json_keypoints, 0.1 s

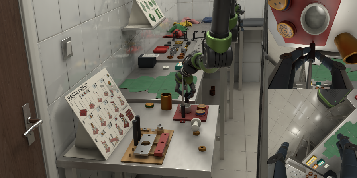R 66 -680 1109, 0 0 -100, 70 71 0, 126, tips 0 -75 146, 12 74 147, -12 74 147. L 288 -270 855, -3 -39 -92, 100 0 -3, 8, tips 0 13 145, 12 -13 146, -12 -10 147. Base. Camera 37 1556 1522, 26 -91 -32, -96 -26 -7
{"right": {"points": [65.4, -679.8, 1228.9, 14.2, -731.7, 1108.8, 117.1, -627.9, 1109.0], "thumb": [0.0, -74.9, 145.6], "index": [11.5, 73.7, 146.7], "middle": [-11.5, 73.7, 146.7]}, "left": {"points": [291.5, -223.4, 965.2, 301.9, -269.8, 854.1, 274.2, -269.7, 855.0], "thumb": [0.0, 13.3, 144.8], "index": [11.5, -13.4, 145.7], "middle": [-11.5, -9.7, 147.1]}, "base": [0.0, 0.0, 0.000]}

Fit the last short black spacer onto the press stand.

{"right": {"points": [65.6, -679.7, 1228.9, 14.3, -731.6, 1108.8, 117.1, -627.9, 1108.9], "middle": [-11.5, 73.6, 146.8]}, "left": {"points": [291.2, -222.3, 949.0, 297.9, -268.6, 838.0, 277.9, -268.6, 838.6], "thumb": [0.0, 2.9, 140.7], "index": [11.5, -3.3, 142.3], "middle": [-11.5, -0.1, 143.0]}, "base": [-0.2, 0.0, 0.000]}
